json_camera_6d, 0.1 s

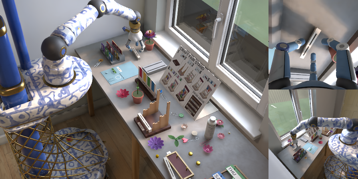R 12 -267 2148, 4 63 78, 93 -31 20, 53, tips 0 -35 147, 30 18 147, -30 17 147. Base. Camera 1320, 0 -73 -69
{"arm": {"position": [0.012, -0.267, 2.148], "rotation": [-0.366, -0.715, 0.595, 0.930, -0.309, 0.201], "gripper": 0.053, "thumb": [0.000, -0.035, 0.147], "index": [0.030, 0.018, 0.147], "middle": [-0.030, 0.017, 0.147]}, "base": [0.000, 0.000, 0.000]}

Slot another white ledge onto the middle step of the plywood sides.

{"arm": {"position": [0.013, -0.261, 2.151], "rotation": [-0.366, -0.721, 0.589, 0.930, -0.310, 0.198], "gripper": 0.045, "thumb": [0.000, -0.029, 0.147], "index": [0.025, 0.015, 0.147], "middle": [-0.025, 0.014, 0.147]}, "base": [0.000, 0.000, 0.000]}
